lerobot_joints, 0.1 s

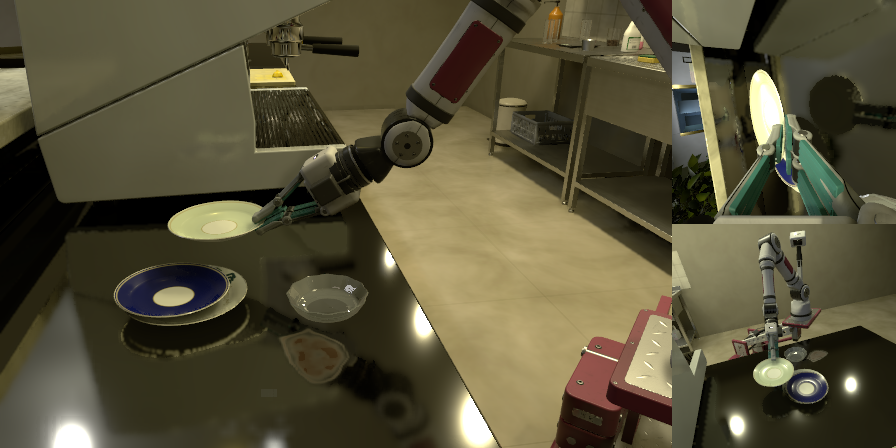R joints 106 34 25 118 -32 -25 -86, 451 -628 94, 42 -73 -54, -27 46 -84, 2. Torso joints 319. Camera 1027 -73 416, -74 -55 -38, -59 81 0
{"j1.pos": 106.2, "j2.pos": 34.5, "j3.pos": 24.5, "j4.pos": 118.0, "j5.pos": -32.2, "j6.pos": -25.1, "j7.pos": -86.3, "grip.pos": 2, "t1.pos": 318.8}

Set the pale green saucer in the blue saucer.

{"j1.pos": 102.0, "j2.pos": 34.6, "j3.pos": 24.3, "j4.pos": 119.3, "j5.pos": -31.5, "j6.pos": -26.7, "j7.pos": -87.5, "grip.pos": 0, "t1.pos": 318.8}
